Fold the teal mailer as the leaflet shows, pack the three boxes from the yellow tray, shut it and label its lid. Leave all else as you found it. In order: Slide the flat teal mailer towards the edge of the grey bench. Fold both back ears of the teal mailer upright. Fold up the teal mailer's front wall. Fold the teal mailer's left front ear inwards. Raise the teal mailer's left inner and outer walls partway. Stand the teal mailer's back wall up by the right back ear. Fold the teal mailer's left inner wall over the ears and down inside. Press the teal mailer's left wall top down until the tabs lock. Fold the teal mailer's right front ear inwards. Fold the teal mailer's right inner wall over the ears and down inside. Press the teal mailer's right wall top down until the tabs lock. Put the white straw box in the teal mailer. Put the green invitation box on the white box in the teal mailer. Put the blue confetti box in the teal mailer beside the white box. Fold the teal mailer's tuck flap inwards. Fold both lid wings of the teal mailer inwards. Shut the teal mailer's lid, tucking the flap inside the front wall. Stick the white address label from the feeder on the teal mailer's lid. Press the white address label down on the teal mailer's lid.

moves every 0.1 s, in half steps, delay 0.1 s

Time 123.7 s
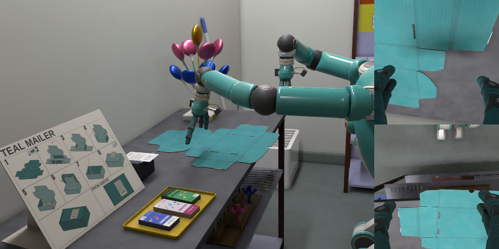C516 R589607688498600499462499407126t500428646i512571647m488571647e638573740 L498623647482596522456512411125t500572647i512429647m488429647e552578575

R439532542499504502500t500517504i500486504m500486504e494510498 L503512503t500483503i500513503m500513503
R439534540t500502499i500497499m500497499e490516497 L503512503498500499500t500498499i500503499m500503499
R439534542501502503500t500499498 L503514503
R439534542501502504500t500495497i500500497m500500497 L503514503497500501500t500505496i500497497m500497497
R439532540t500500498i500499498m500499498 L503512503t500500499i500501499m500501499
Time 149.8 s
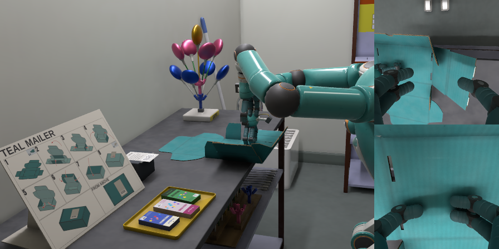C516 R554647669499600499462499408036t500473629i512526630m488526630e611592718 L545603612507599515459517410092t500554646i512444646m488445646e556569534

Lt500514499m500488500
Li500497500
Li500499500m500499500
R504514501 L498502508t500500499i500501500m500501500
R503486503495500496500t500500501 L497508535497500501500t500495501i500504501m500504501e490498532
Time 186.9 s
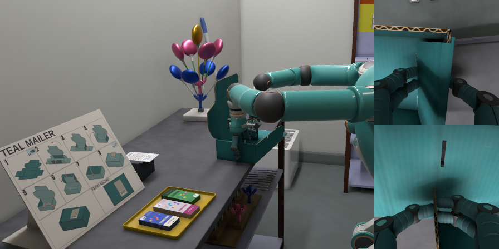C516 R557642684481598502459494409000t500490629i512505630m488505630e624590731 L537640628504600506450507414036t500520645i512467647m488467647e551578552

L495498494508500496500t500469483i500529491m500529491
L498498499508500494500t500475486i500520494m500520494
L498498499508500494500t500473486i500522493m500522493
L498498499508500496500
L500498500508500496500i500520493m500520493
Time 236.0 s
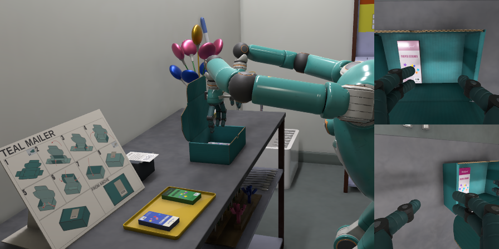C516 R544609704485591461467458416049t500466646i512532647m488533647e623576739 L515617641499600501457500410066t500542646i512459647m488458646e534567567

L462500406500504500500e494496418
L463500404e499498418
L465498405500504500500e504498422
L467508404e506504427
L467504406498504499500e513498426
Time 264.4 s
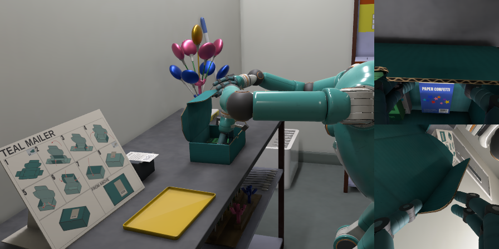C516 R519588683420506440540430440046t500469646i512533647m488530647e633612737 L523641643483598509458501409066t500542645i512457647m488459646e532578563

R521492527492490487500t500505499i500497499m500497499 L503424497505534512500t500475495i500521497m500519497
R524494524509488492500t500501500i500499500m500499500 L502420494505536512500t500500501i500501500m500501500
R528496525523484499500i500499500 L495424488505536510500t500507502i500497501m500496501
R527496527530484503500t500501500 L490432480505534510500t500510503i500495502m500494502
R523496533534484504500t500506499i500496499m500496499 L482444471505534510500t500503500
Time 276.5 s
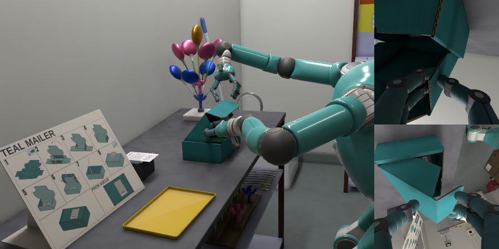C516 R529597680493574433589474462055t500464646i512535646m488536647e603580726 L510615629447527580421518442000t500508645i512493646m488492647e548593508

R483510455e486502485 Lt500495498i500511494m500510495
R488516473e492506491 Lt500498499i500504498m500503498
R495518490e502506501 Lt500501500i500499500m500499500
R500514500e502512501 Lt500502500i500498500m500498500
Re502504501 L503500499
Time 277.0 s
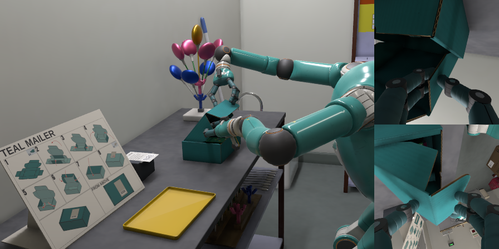C516 R527600672492574433588473460055t500464646i512536646m488536647e601581724 L510616629447527580421518442001t500509644i512492647m488491647e548593508

L518502489500504500500t500502501i500499500m500499500
R500504500500500500500 L535502475500508500500t500507501i500493500m500493500
Rt500499499 L530498459493512502500t500511501i500490500m500491500
L512500447484518505500t500508500m500492499
L490498440476520509500t500504500i500495500m500496499
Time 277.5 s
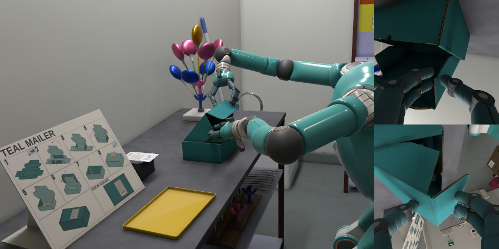C516 R527601672492574433588473461056t500463645i512536647m488536647e601581724 L515616622453530583416515447017t500518646i512484647m488484647e554584500

L472496435474516511500
L474496450489502501500
Ri500499500 L485498474508486488500
R505506497505500510500t500501501 L491500489517478480500
R509514497511500524500t500499501i500501500m500502500 L492500491519476479500
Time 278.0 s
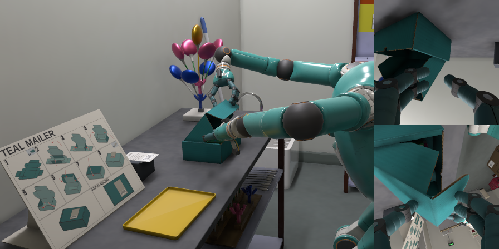C516 R527601672492574433588474460056t500463645i512536647m488536647e602581725 L510615610455537581416512448022t500520645i512481647m488481646e560574494

R511518497513500531500i500502500 L494500494521474479500
R512520495513500531500t500498500 L494498494521474479500e499518497
R509522497513500531500i500502500 L492500493521474479500e498516499
R507522498513500531500t500499500 L490500493521474479500e496516501
R505526497514500529500 L492504493522476477500
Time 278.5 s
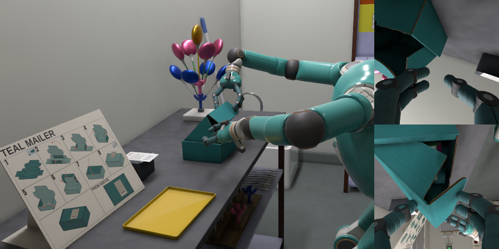C516 R529606671469576443591506459060t500460645i512538646m488537647e613584733 L508616608443532575435539434022t500520645i512481647m488481646e560580494

R503516499513500531500m500497500 L487494494521476479500
R503518499514500529500t500504500i500497500 L488500492519474479500
R500520500512500529500t500507499i500495500m500495499 L488498492519474479500
R500522500512500529500 L488498492521476479500
R498520499512500527500t500506499i500494499m500496499 L488500492521476479500
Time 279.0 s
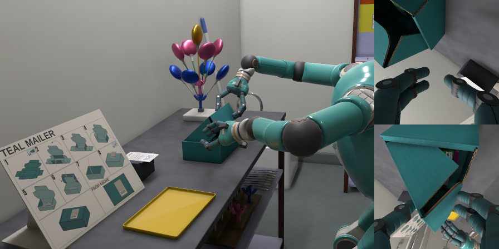C516 R529610671448571453585537462056t500463645i512537646m488534646e622587738 L505615606432530567462563432022t500520645i512481647m488481646e559584495

R498514499509500518500t500505500i500494500m500497500 L488500492521474479500
Rt500505500i500494500m500497500 L488500492521474479500
Rt500505500 L488498492519476479500
Rt500506499i500495499m500497500 L488500492519476479500
Rt500507499i500493499m500496500 L489498494521474479500
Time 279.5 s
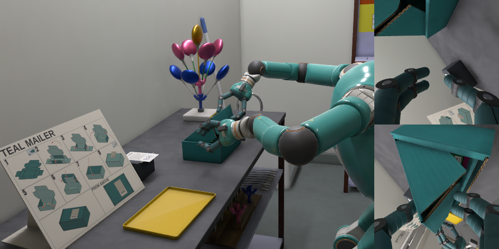C516 R529612671440567457580548464049t500466645i512534646m488530646e623588739 L501614603424533556492580441022t500520645i512481647m488481646e557590497

Rt500508499 L489498494521474479500
Rt500509499i500492499m500496500 L489498494521476479500
L489498494519476479500
Rt500506499i500495499m500499500 L491498495519474481500
Rt500503500i500497500m500502500 L491498495519474481500e483514522
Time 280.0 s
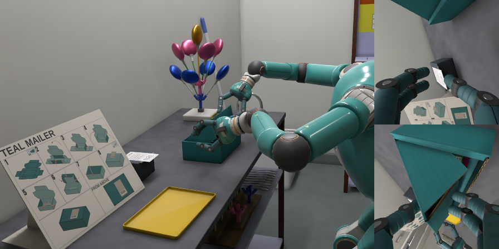C516 R529612671440567457580548464042t500469645i512531646m488525646e623588739 L498614601419539544521589460022t500520645i512481647m488481646e553596502

Rt500502500i500498500e500496500 L490498497521474479500
Rt500501500m500503500 L489498496521476479500
Rt500501500i500498500 L465498491516482484500
Ri500499500m500502501 L434502483507490492500t500498500i500502500m500502500
Rt500501500 L409504484503496497500m500501500
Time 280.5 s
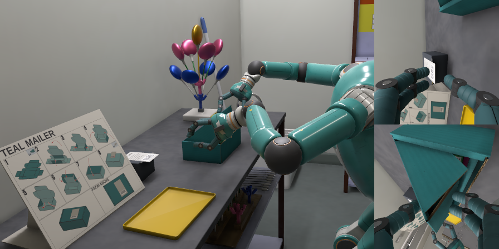C516 R529612671440567456580548464045t500468645i512532647m488528646e624587739 L492614599418546534542589482022t500520645i512481647m488481646e550598506

L399510487501500498500
Rm500501500 L411524491498500493500t500497499i500502499m500501500
Rt500501500 L428536494495500490500t500499500i500501500
Rt500501500 L459528498496500492500
Rt500501500 L485512500t500501500
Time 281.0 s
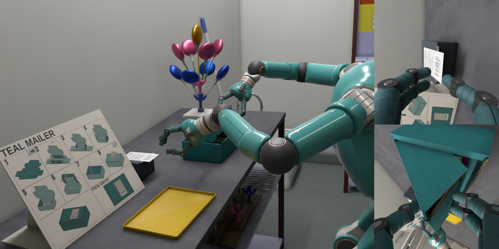C516 R529612671440567457580548464046t500468645i512532647m488530647e624587739 L469620596421552532548585481017t500517645i512484646m488483646e547600511

Rt500501500 Lt500501500
Rt500501500 L501500498498500499500i500499500
Rt500501500
L500500500
R500504500t500501500 L499502502
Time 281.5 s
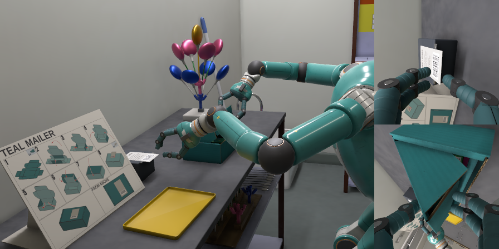C516 R529612671440567456580547464046t500468645i512532647m488530647e624587739 L469620596421553532549585480018t500518645i512483647m488483646e547600511

R505516497503500505500t500501500 L497512503501500503500
R515530492503500509500 L490526505502500507500
R519532491498500499500t500505499i500496499m500497499 L486534506504500508500
R517526493492500485500t500507499i500495499m500496499 L484532510504498508500
R513518493489500474500t500503500i500498500m500499500 L478522510502498507500e496516513
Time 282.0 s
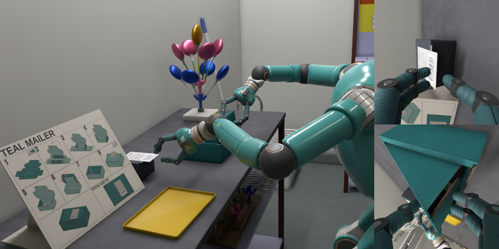C516 R533617669441567456581546463046t500467646i512532646m488528646e626589740 L466626597418548532545588482018t500518645i512483647m488483646e548606512

R512512495487500467500t500499500i500501500m500502501 L471512512t500498500i500502500m500501500
R511510497486500466500t500499500m500503501 L474502511
R509510497484500465500i500501500 L481500509t500499500
R507518498486500466500 L488500505t500496500i500505500m500504500
R505526497487500469500
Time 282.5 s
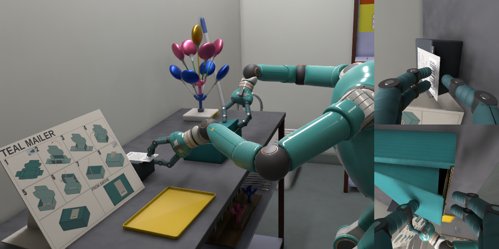C516 R536621668463576446590514459050t500464646i512532646m488530647e620591737 L460628600418547532543588483014t500516645i512485647m488484646e546607516

R505528497489500476500t500503500 Lt500496500i500505500m500504500
R505524497493500483500e491506495 Lt500496500i500505500m500504500
R503516499t500504500 Lt500496500i500505500m500504500
R503508499499500496500 Lt500496500i500505500m500504500
R502496501 Lt500496501i500505500m500504501
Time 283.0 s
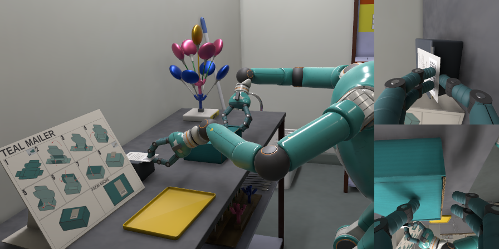C516 R537624668473576441591501458049t500464646i512532646m488530647e618592736 L460628600418547532543588483002t500510645i512491647m488490646e546607516

R500478500t500504499 Lt500501500i500500499m500504500
R498464499m500502500 Li500500499m500505500
R498462499t500500499 Lt500495498i500505498m500502499
R499476502t500499500 Lt500490496i500508497m500504497
R499490502 Lt500487494i500510496m500506496
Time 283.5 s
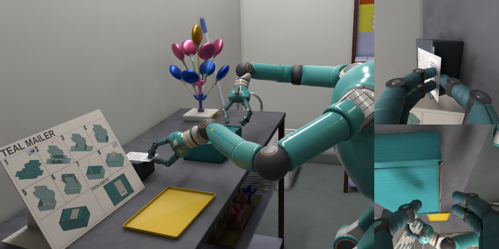C516 R537617668474576441591499459047t500468645i512532646m488531647e617589736 L460628600418546532543589483000t500510645i512492647m488492647e546607516

Lt500488495
R498500499 Lt500490495i500510496m500507497
Lt500490496
Lm500507497
R494500505502500501500t500501500m500499500 L503492499
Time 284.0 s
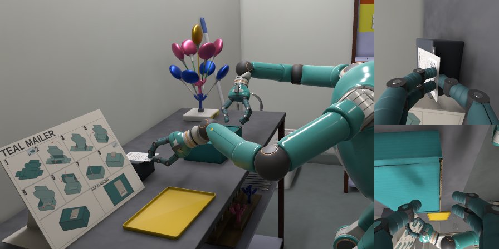C516 R537617668474576441591499459047t500467645i512532646m488531647e617589735 L460628600418546533543589483000t500508645i512493646m488492646e546607516

R484496516508500500500t500504500i500497500m500496500 L505470497t500491496i500510496
R476494524513502498500i500495500 L509444497
R471492525513502498500t500504500m500496500 L514414496
R471492526513502498500i500498500 L522408496
R470494528515502498500i500499500m500498500 L547424496e501454484
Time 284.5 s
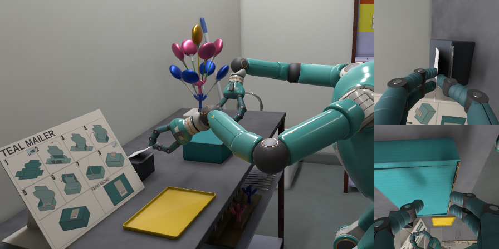C516 R530616674474582449591502458039t500472645i512528646m488527647e612586733 L463611599418547533543589483000t500506645i512494646m488493646e545599515

R470492528515500498500t500504500i500496500m500495500 L576450499
R473492527515500498500t500504500m500495500 L595476498
R473494527513502498500t500504500i500496500m500495500e481476486 L601494500
R471494526513502498500t500504500i500496500m500495500e478478483 L603500507
R471492526515502498500t500504500i500496500m500495500 L595500524
